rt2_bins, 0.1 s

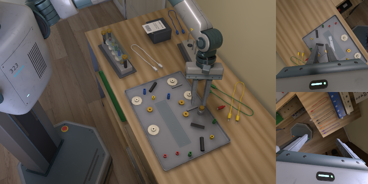R 332 -502 1227, 0 0 -100, 0 -100 0, 128. L 711 145 958, 7 -31 -95, -98 -21 0, 32. Base. Camera 644 -458 1789, -17 57 -80, 97 26 -2

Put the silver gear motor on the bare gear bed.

0 128 128 128 128 128 128 0 131 135 120 126 126 141 190 128 128 128
